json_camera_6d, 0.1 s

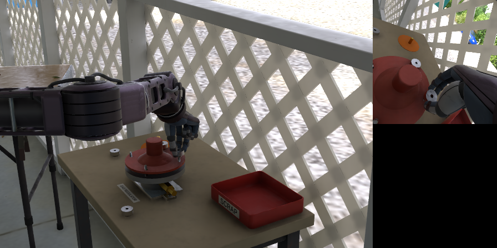R -18 57 1267, 4 93 36, 41 -34 84, 19, tips 13 23 104, 20 55 105, 6 54 105, -9 36 47, -18 35 43. Base. Camera 613, -3 -93 -36
{"arm": {"position": [-0.018, 0.057, 1.267], "rotation": [-0.909, -0.118, 0.399, 0.415, -0.344, 0.843], "gripper": 0.019, "thumb": [0.013, 0.023, 0.104], "index": [0.020, 0.055, 0.105], "middle": [0.006, 0.054, 0.105], "ring": [-0.009, 0.036, 0.047], "little": [-0.018, 0.035, 0.043]}, "base": [0.000, 0.000, 0.000]}

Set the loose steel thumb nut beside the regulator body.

{"arm": {"position": [-0.017, 0.055, 1.266], "rotation": [-0.909, -0.119, 0.400, 0.415, -0.344, 0.842], "gripper": 0.004, "thumb": [0.014, 0.034, 0.101], "index": [0.019, 0.049, 0.104], "middle": [0.005, 0.050, 0.104], "ring": [-0.009, 0.035, 0.047], "little": [-0.018, 0.035, 0.043]}, "base": [0.000, 0.000, 0.000]}
